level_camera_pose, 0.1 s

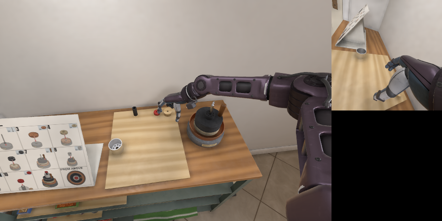R 10 483 407, -18 97 -18, -85 -6 53, 69, tips 13 -1 105, 20 80 105, 6 80 106, -8 34 56, -18 33 49. Base. Camera 662, 0 75 67, 100 0 0
R503621352482597482415494553069t500500500i500500500m500500500r500500500l500500500 B500500500

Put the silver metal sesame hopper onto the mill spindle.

R489625349479596480416493554069i500500501l500500499
